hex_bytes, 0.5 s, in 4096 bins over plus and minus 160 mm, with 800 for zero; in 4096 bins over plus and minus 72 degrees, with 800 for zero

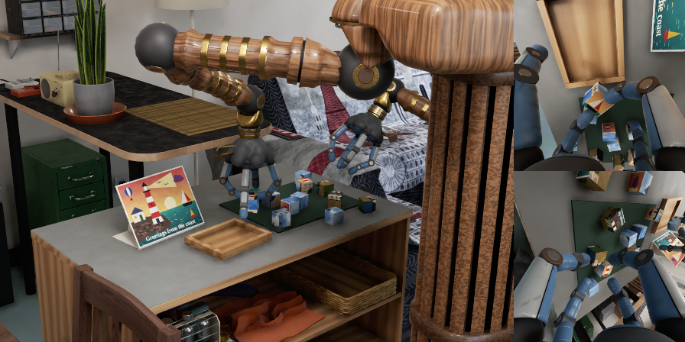R 274 751 2248, -56 77 -30, -83 -54 16, 51, tips 0 -35 179, 35 0 179, 0 35 179, -35 0 179. L -18 754 1950, 0 100 1, -99 0 14, 33, tips 0 25 163, 116 0 176, 0 -28 163, -116 0 177. Base. Camera 857, 0 33 95, 100 0 0

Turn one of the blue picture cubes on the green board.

82293799380984148EBCE8008008008008008008008008008008008009AE899872809807BAEE86800800800800800800800800800800800800800800800
